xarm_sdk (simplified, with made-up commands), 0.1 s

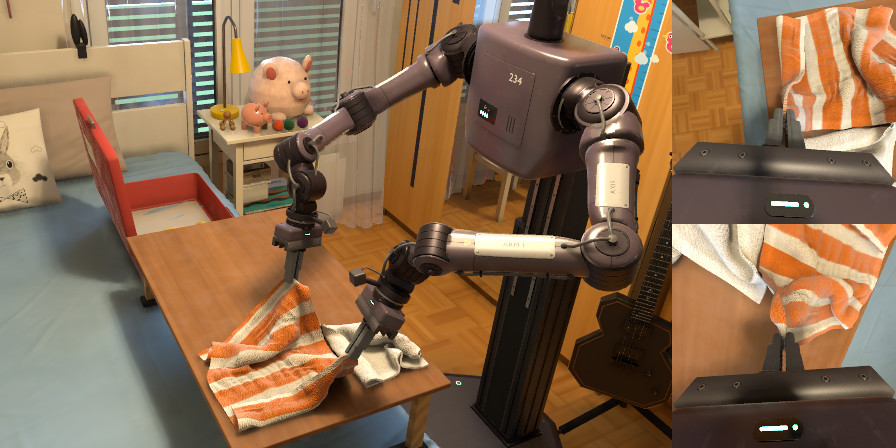R 568 -85 890, 22 18 -96, 90 34 27, 4. L 560 191 890, 50 -1 -87, -19 -98 -9, 3. Base. Camera 1109 1070 1751, -42 -76 -49, -89 45 6
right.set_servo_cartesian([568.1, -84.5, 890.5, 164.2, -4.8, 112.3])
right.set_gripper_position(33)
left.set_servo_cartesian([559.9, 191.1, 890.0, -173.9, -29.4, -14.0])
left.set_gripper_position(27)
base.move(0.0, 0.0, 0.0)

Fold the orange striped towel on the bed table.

right.set_servo_cartesian([567.7, -89.5, 902.0, 162.0, -5.8, 111.0])
right.set_gripper_position(14)
left.set_servo_cartesian([560.7, 194.5, 901.3, -180.4, -30.7, -3.7])
left.set_gripper_position(46)
base.move(0.0, 0.1, 0.0)
